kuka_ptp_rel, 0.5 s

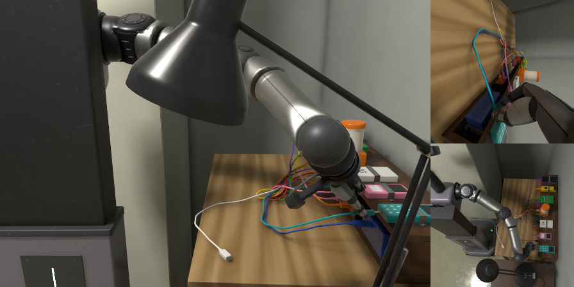R joints 117 116 -103 51 -47 103 4, -241 -597 106, -4 -59 -81, 100 -7 0, 0, tips 12 32 105, 13 50 106, 6 38 54, -8 36 48. Torso joints 828. Base. Camera -808 -349 392, 96 1 -28, 0 -100 -1

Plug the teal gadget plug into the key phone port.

PTP_REL {A1 -0.21, A2 -0.29, A3 -0.12, A4 -1.60, A5 -0.91, A6 -1.49, A7 3.24}
SET_thumb({thumb_x 0.7, thumb_y 2.1, thumb_z -0.7})
SET_index({index_x 0.8, index_y -1.8, index_z -0.7})
SET_middle({middle_x 0.0, middle_y 0.0, middle_z -1.1})
SET_ring({ring_x 0.0, ring_y 1.1, ring_z -1.1})
